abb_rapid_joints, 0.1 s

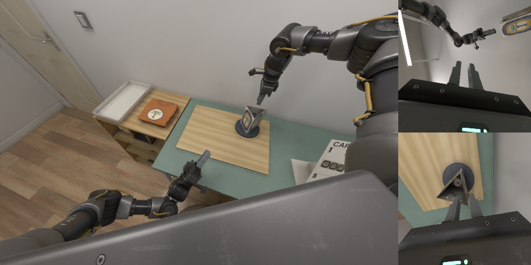R joints 107 42 -124 75 -71 18 63, 588 -441 216, 1 0 -100, 86 -51 1, 22. L joints 30 11 -112 89 68 23 -89, 361 -101 181, 45 -71 55, 72 -8 -69, 18. Torso joints 782. Base. Camera 121 -15 687, 57 -12 -81, -21 -98 0
T_ROB_R: MoveAbsJ [107.1,42.2,-123.8,75.3,-71.2,17.6,63.0], vmax, fine, tool0;
T_ROB_R: g_MoveTo 22.0;
T_ROB_L: MoveAbsJ [30.4,10.8,-111.7,88.9,67.8,22.6,-88.9], vmax, fine, tool0;
T_ROB_L: g_MoveTo 17.6;
Set_torso [781.6];
Set_base [0.0,0.0,0.0];

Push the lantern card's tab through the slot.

T_ROB_R: MoveAbsJ [107.6,42.1,-123.7,75.1,-72.0,18.1,62.7], vmax, fine, tool0;
